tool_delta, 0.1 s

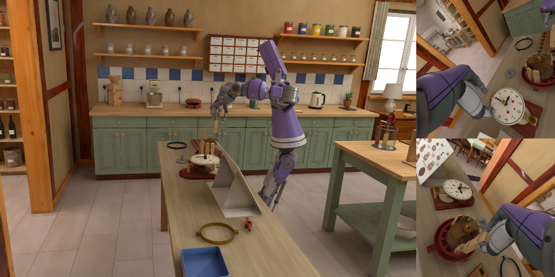R 78 490 2263, 0 100 1, -69 1 -73, 11, tips 15 28 124, 15 64 125, 7 45 63, -10 42 56. L 88 406 1872, 0 100 0, 91 0 -41, 21, tips 15 -22 124, 15 -72 125, 6 -43 74, -10 -40 66. Base. Camera 779, 1 27 96, 100 -5 0

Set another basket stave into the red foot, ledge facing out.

R515505496500500481489t501514496i502487496m500500500r500499501 L500500500500500500501t500500500i500500500m500500500r500500499
